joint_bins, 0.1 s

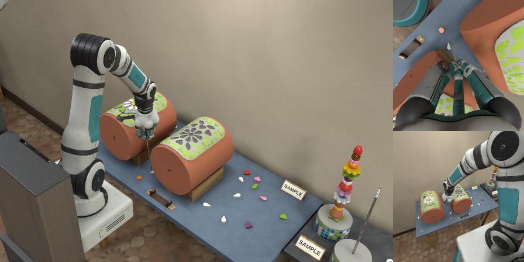R joints -20 16 123 6 32 15, 498 175 197, 13 10 -99, 99 -1 13, 0, tips 0 -9 147, 8 -5 151, 6 3 149, -2 4 149, -6 -2 146. Torso joints 649. Base. Camera -465 -842 1298, 62 49 -61, 65 -76 4

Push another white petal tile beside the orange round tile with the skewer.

129 130 126 128 129 127 21 128 128 128 128 128 128 128 128 128 128 128 128 128 128 128 128 128 128 128
